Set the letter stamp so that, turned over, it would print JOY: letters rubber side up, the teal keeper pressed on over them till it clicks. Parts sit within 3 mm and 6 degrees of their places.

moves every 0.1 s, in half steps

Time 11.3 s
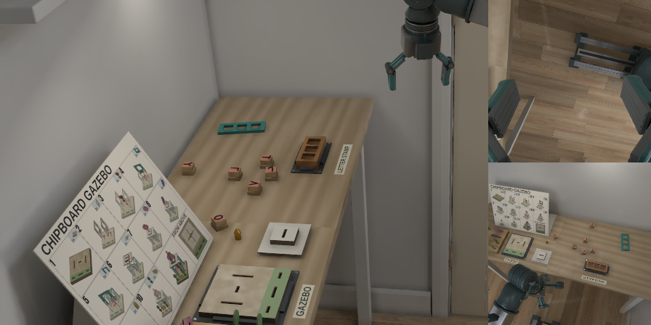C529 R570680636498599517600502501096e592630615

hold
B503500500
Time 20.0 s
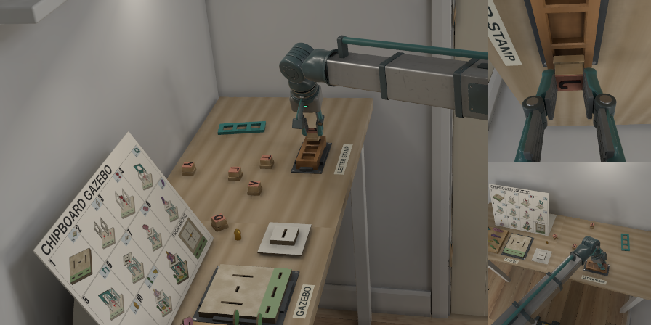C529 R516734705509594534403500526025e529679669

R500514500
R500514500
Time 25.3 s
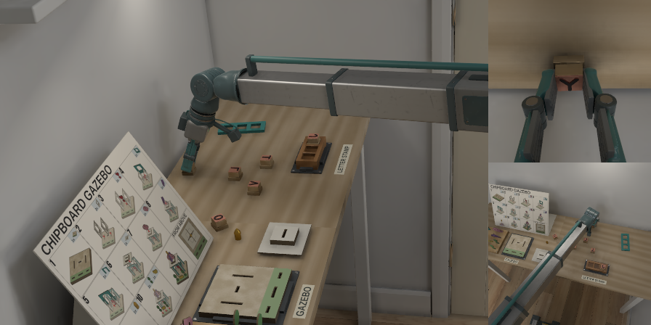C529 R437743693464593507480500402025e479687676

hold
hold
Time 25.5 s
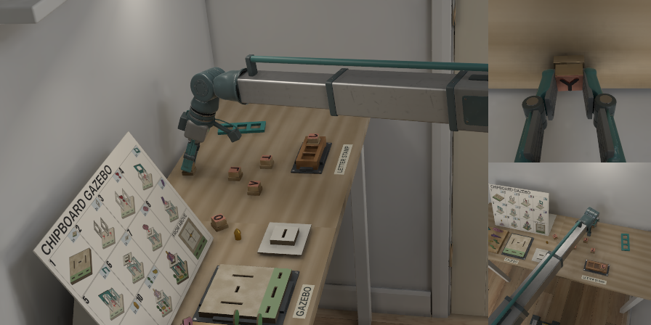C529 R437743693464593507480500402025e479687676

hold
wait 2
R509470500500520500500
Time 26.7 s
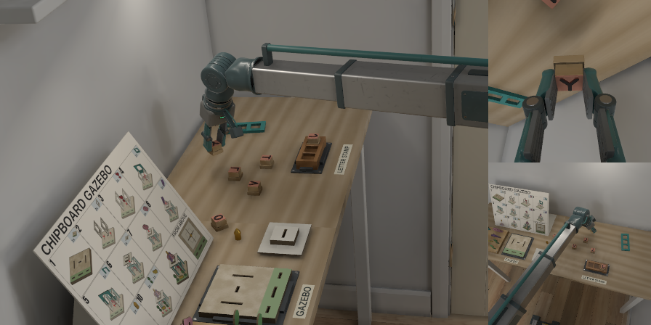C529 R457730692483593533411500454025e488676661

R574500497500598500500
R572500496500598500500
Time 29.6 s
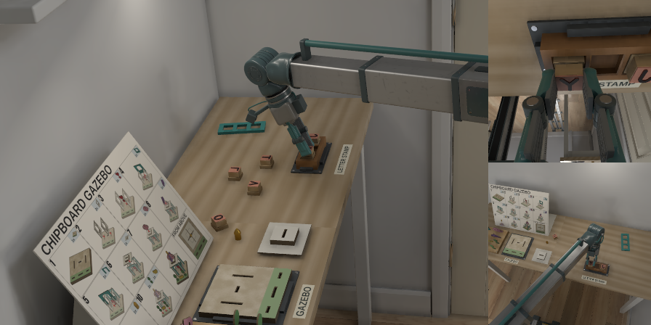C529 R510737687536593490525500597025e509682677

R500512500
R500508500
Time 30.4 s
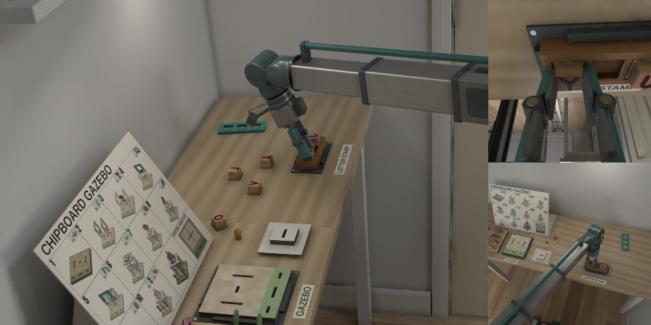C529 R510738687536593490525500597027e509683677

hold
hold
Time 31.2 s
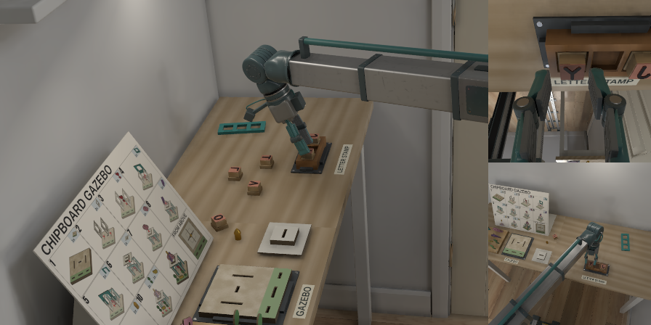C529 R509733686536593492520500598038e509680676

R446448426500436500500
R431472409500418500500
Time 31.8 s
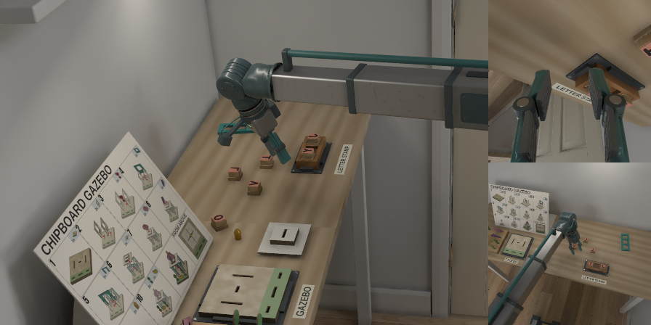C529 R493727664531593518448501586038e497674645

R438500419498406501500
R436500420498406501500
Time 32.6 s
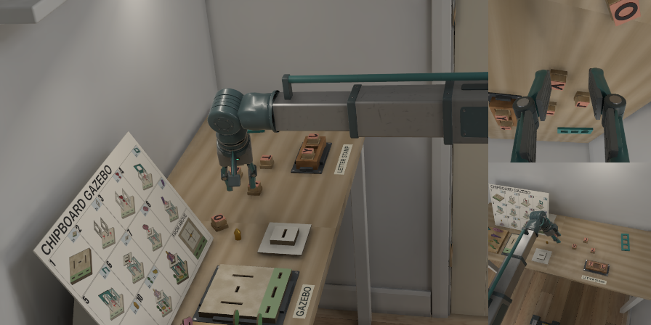C529 R470728636498594535400501492038e495673611

R424524415498418501500
R437540440498436501500
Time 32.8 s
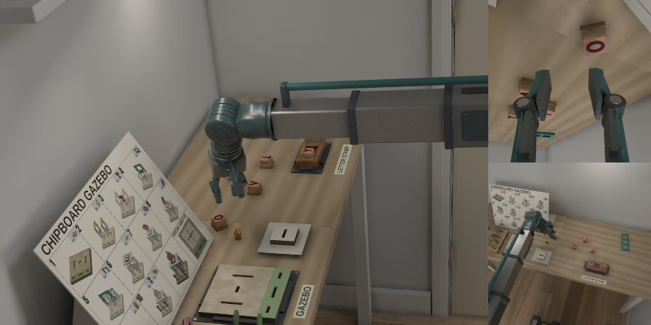C529 R464730628490594533405501469038e494675605

R455546469499456503500
R477536489499476503500
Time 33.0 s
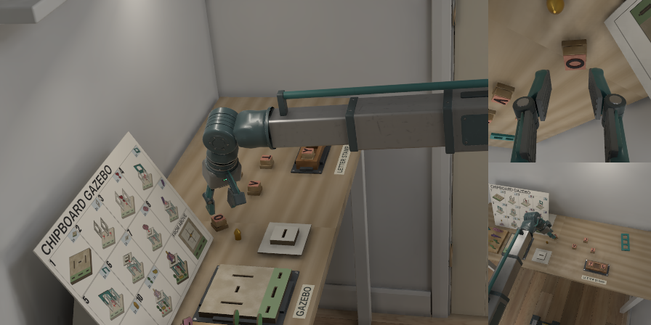C529 R460734626485594532410500457038e492678602

hold
hold
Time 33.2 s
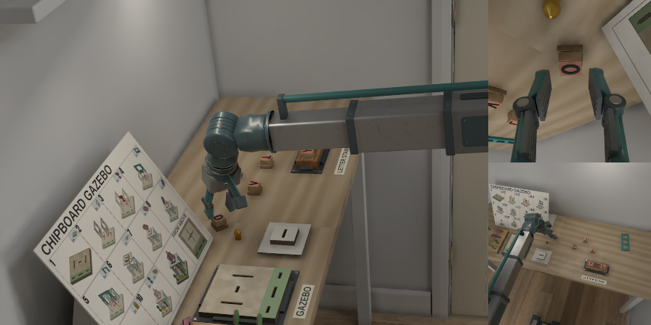C529 R459736626484594531411500455038e492680602

R500502500500500500500
hold
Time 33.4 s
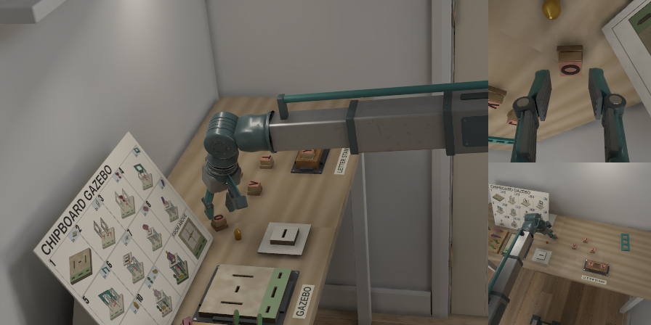C529 R459736626484594531411500455038e492680602

hold
R496516506
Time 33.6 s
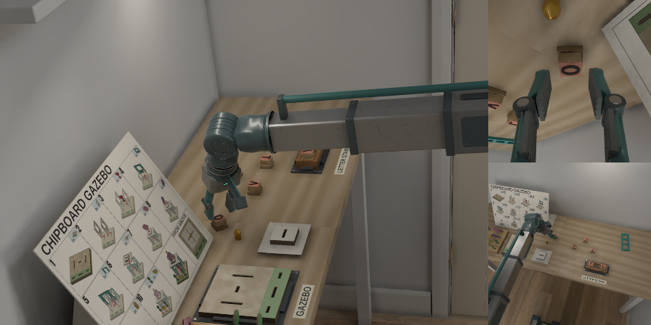C529 R459736626484594531411500455038e492681602

R492530511500502500500
R491538513
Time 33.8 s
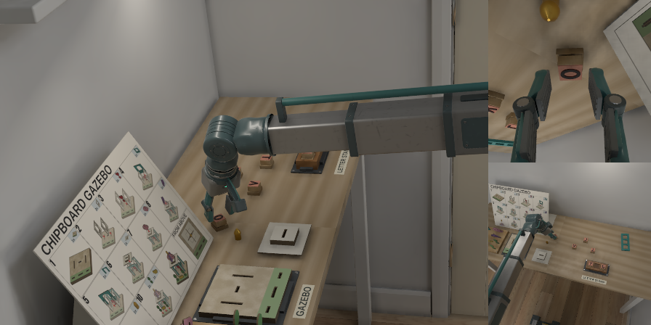C529 R458739627484594531411500455038e492682603

R492532511
R497522508
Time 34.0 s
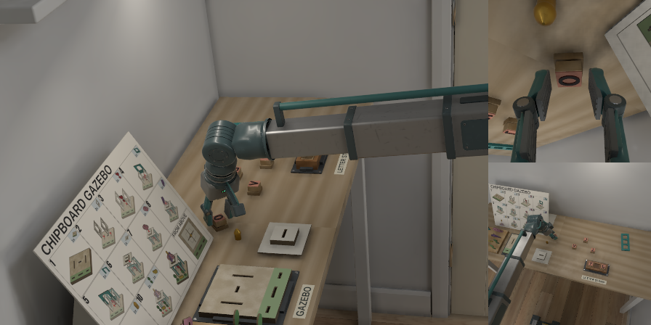C529 R458741628484594531410500456038e491685604

R500512504
R499506503
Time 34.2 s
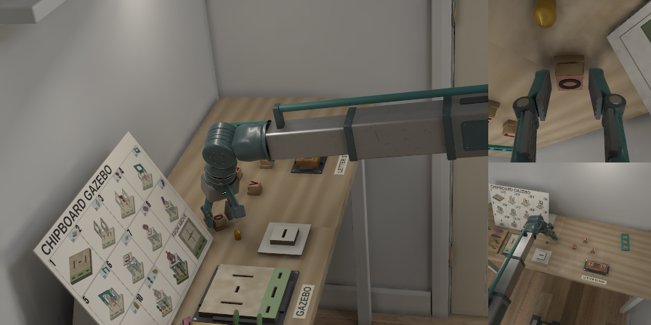C529 R458742628484594531410500456038e491686604

hold
R500500500500500500478
R500500500
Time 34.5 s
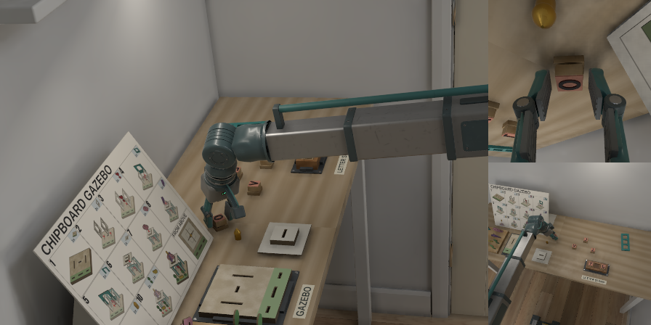C529 R458743628484594531410500456038e491687605

hold
hold
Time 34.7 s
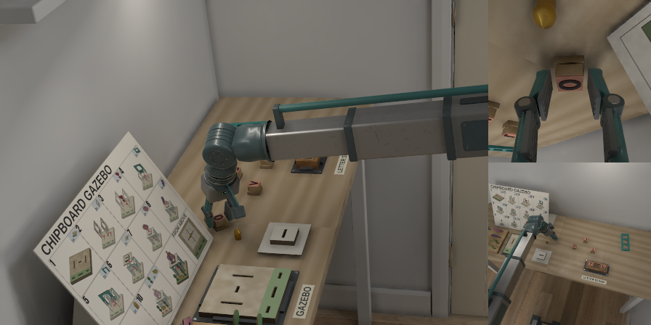C529 R458743628484594531410500456032e491687604

hold
hold
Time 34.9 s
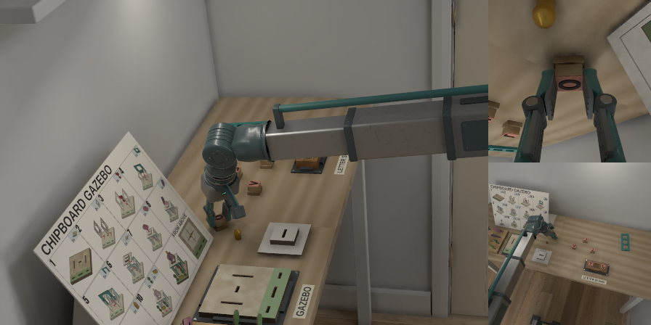C529 R458743628484594531410500456025e491687604

hold
hold
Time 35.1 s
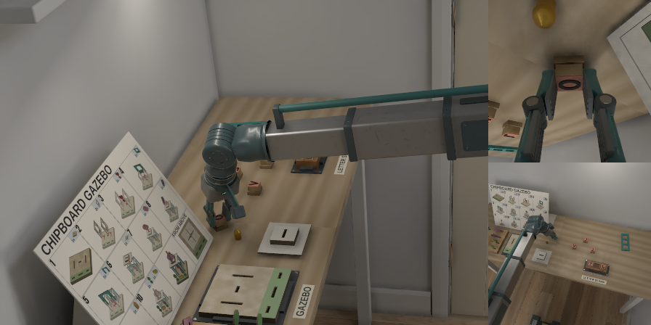C529 R458743628484594531410500456025e491687604

hold
hold
R500468500
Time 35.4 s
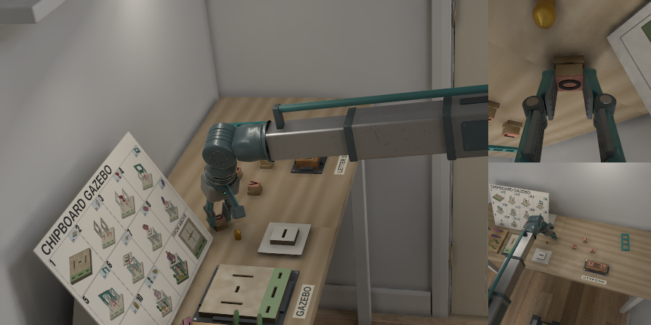C529 R458743628484594531410500456025e491687604

R500434500
R500392500
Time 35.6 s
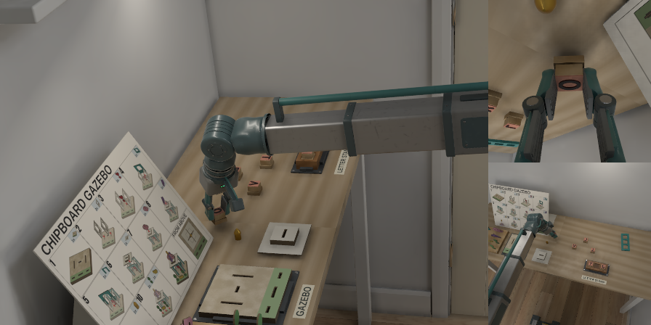C529 R458736628484594531410500456025e491683604

R504372503
R516368519500506500500
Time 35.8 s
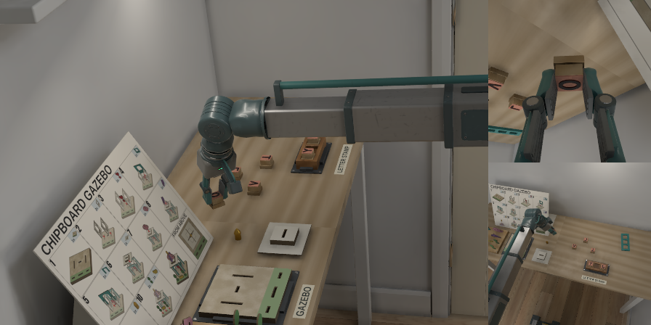C529 R458725628484594531410500456025e491674605

R534380541500510500500
R561416573500518500500
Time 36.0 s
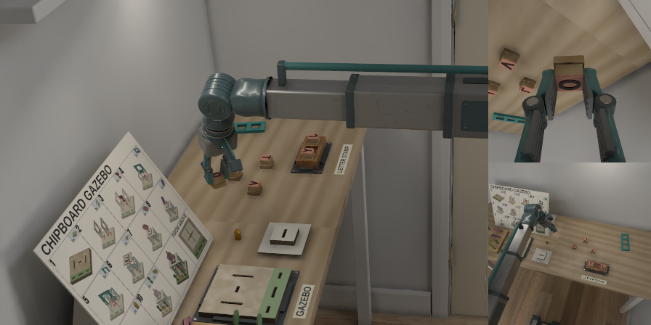C529 R461715632485594531409499459025e492664607

R580452599502524499500
R595480616501530497500
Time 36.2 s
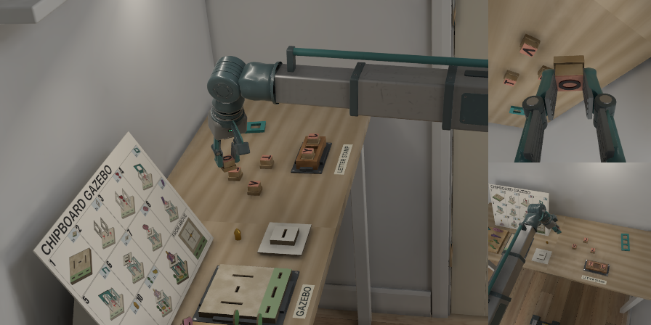C529 R468711641488594533406500466025e497659613

R600494620501534497500
R600500620500536500500
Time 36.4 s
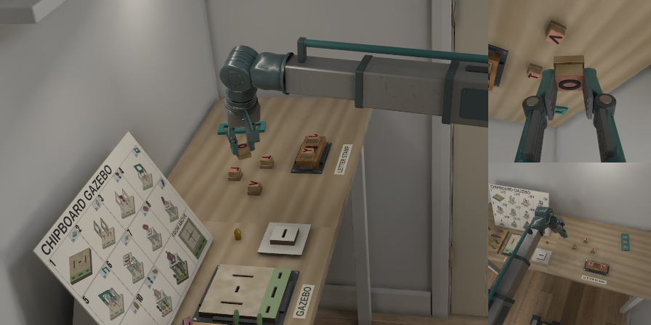C529 R477710651492594533403500475025e503659621

R600502620500538500500
R600500620500538500500
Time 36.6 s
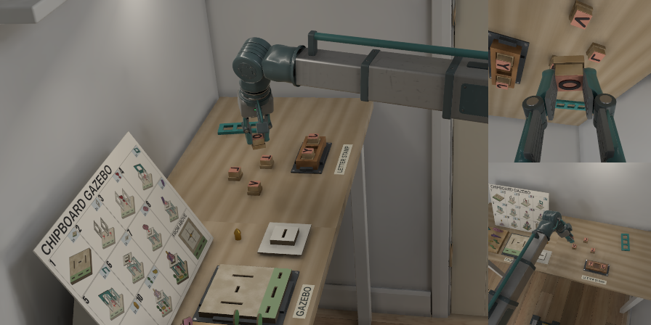C529 R485711662495594534401500486025e509659629

R602500621502540499500
R602500619502538499500
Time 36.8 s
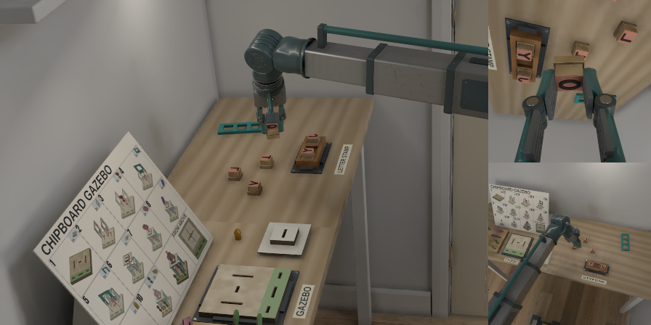C529 R494711672499594534400500498025e515659638

R599506618502538499500
R594528612500534500500
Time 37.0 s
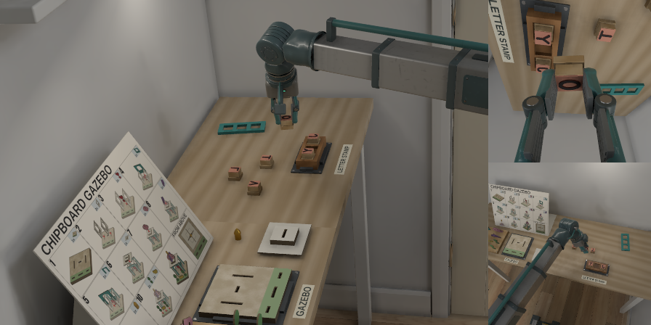C529 R502711682503594534400500509025e520659647

R584558601500532500500
R565588577500528500500
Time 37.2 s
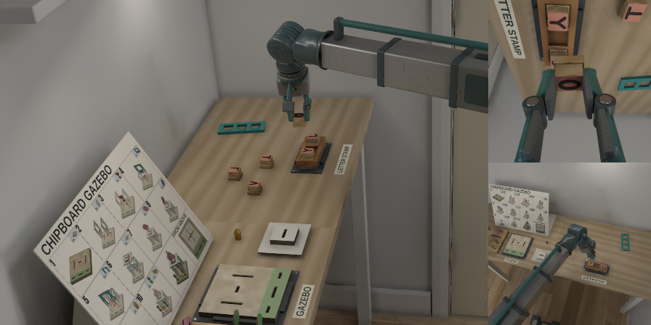C529 R510716691506594534402500518025e525662655

R543604550502522499500
R522600527501514497500
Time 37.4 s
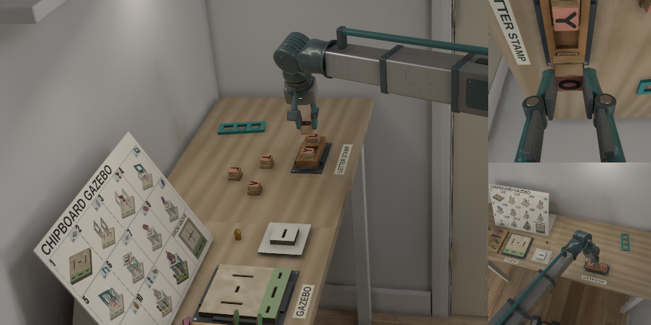C529 R513726695509594533403500524025e527670660

R510582511
R504550503
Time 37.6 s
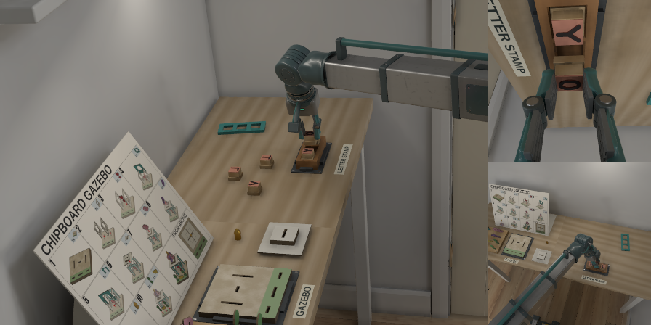C529 R514733696510594533404501526025e527677661

R500522500
hold
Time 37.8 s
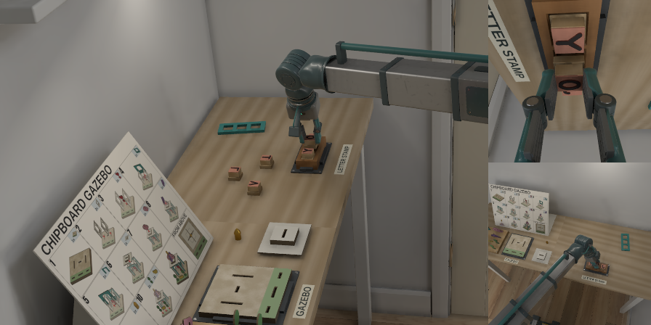C529 R514734696510594533404501526025e528679661

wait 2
R499504498501500502500
R499508498
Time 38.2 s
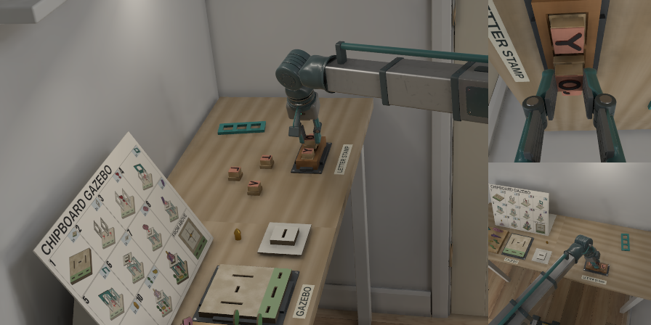C529 R514734696510594533403501526025e528679661

R499512498499498503500
R498512501
